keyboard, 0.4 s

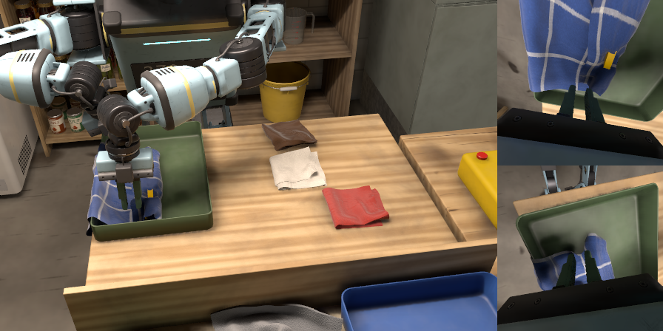R -317 775 1070, 30 95 13, 95 -31 9, 18. L -266 769 846, 0 99 -14, 99 2 13, 18. Base. Camera 832, -1 62 78, 100 1 0

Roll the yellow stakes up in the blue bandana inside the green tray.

R> r15 s14 k4 q11 j2 z22 L> d26 r27 s5 i2 j2 z6
